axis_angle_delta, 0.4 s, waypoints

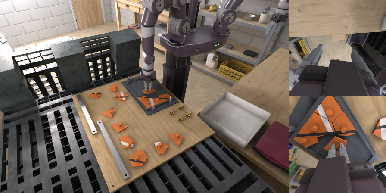R 124 -430 974, 0 -1 -100, -45 -89 1, 15. L 219 507 1206, 0 0 -100, 0 -100 0, 94. Base. Camera 918 -840 1672, -68 33 -65, 45 89 -1

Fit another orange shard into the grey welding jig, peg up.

right position: 1.7 7.6 -1.4; rotation: 0.03 -0.03 -1.00 19.1; gripper: 0.0
left position: 0.0 0.0 0.0; rotation: -0.89 -0.46 -0.04 0.2
base: 0.0 0.0 0.1
